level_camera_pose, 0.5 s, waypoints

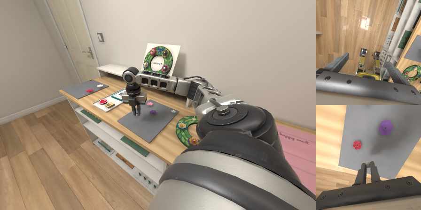R -114 371 455, 0 100 0, 99 0 -11, 13. L -349 51 20, 0 100 0, 56 0 83, 110. Base. Head -56 35. Camera 446, 0 57 82, 100 0 0
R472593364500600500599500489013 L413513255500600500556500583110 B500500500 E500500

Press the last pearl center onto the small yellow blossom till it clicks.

R520591354500600500595500470000
